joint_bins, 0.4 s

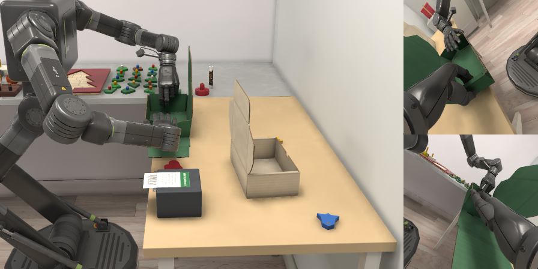R joints 42 54 -68 88 141 -58 -98, 365 -148 799, -10 54 -83, -2 84 55, 31, tips 57 103 74, 27 144 96, 4 153 102, -17 144 97, -39 123 85. L joints 58 45 -69 110 84 -64 -34, 385 99 851, 2 6 -100, 0 100 6, 9, tips 16 -35 123, 24 -58 124, 6 -58 123, -10 -43 56, -22 -41 51. Torso joints 296. Base. Camera 428 -1575 1455, 5 91 -40, 100 -6 1

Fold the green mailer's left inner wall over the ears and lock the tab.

128 129 128 129 128 128 129 79 127 129 129 128 128 128 128 128 128 128 128 128 128 128 128 101 141 146 119 170 157 76 0 127 134 131 128 124 130 128 124 130 128 128 128 128 128 128 128 128 128 128
